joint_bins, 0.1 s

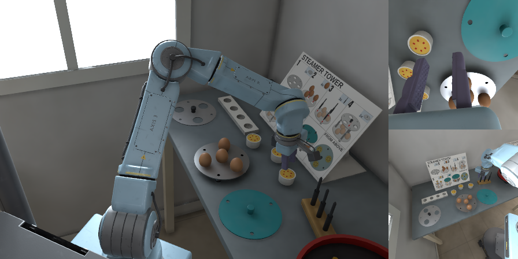R joints -15 45 -74 107 -115 -71 53, 457 -274 153, 0 -12 -99, -95 30 -3, 32. Torso joints 515. Base. Camera -368 -338 862, 73 31 -60, 41 -91 2

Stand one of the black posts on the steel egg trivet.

136 134 126 119 126 126 135 112 128 128 128 128
